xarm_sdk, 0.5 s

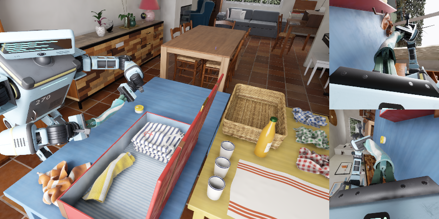R 524 -87 130, -1 94 -34, 43 -31 -85, 9. L 524 108 131, -1 -94 -34, -45 -30 84, 8. Base. Camera 1166 -675 740, -35 77 -54, 90 44 4
right.set_servo_cartesian([523.9, -87.0, 130.4, -112.1, -23.7, 10.0])
right.set_gripper_position(68)
left.set_servo_cartesian([523.7, 107.8, 131.4, 112.3, -24.5, -10.3])
left.set_gripper_position(61)
base.move(0.0, 0.0, 0.0)

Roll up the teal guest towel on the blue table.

right.set_servo_cartesian([551.7, -85.8, 87.1, -120.1, -22.3, 13.4])
right.set_gripper_position(36)
left.set_servo_cartesian([552.5, 106.9, 88.4, 120.0, -22.8, -13.1])
left.set_gripper_position(41)
base.move(0.1, -0.1, 0.0)
